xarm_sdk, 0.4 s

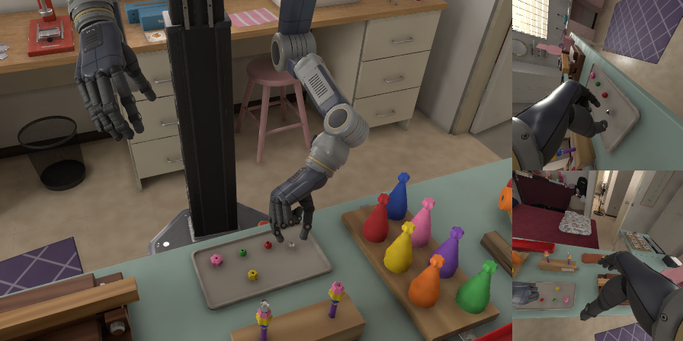R 389 -154 329, 21 36 -91, 96 -25 12, 96, tips 15 -12 123, 21 106 124, 4 106 125, -13 107 122, -28 104 102. L 449 84 41, 50 -7 -86, 8 100 -3, 18, tips 15 -24 125, 15 -70 126, 6 -43 74, -10 -40 66, -21 -39 59. Base. Camera 984 -130 684, -74 20 -64, 25 97 0
right.set_servo_cartesian([389.0, -154.4, 329.4, 172.4, -23.4, 78.6])
right.set_gripper_position(850)
right.move_thumb(14.9, -12.0, 123.1)
right.move_index(21.1, 105.6, 124.2)
right.move_middle(3.9, 106.3, 125.3)
right.move_ring(-12.6, 106.7, 121.6)
right.move_little(-28.2, 104.4, 102.2)
left.set_servo_cartesian([449.3, 84.2, 40.8, -178.0, 30.3, 176.5])
left.set_gripper_position(159)
left.move_thumb(14.6, -23.7, 124.7)
left.move_index(15.2, -69.9, 125.6)
left.move_middle(6.1, -43.3, 74.0)
left.move_ring(-9.9, -40.3, 65.7)
left.move_little(-21.1, -38.7, 59.5)
base.move(0.0, 0.0, 0.0)

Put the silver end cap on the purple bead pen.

right.set_servo_cartesian([388.9, -154.5, 329.5, 172.3, -23.4, 78.6])
left.set_servo_cartesian([449.7, 83.0, 37.7, -177.9, 30.3, 176.5])
left.set_gripper_position(95)
left.move_thumb(15.6, -29.1, 124.7)
left.move_index(15.2, -64.4, 125.6)
left.move_middle(5.8, -42.9, 73.7)
left.move_ring(-9.9, -40.4, 65.8)
left.move_little(-20.8, -38.7, 59.5)
